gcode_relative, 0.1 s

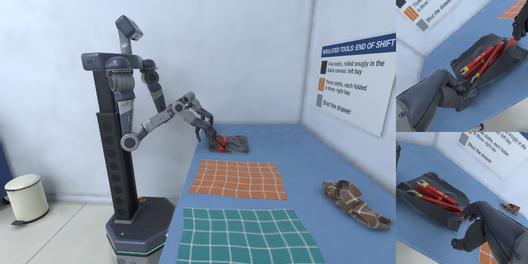R 487 -114 893, 14 10 -99, 99 5 14, 60, tips 15 9 124, 21 85 126, 4 85 125, -12 85 122, -27 84 111. L 478 102 889, 3 -5 -100, -100 3 -3, 0, tips 14 -38 126, 21 -50 125, 4 -48 126, -13 -47 122, -28 -49 110. Base. Camera 587 -1226 1282, -12 95 -30, 99 12 -4

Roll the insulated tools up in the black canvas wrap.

T2 G91 G1 X-3.7 Y0.4 Z3.4 A0.0 B-0.7 C0.0 S0.0
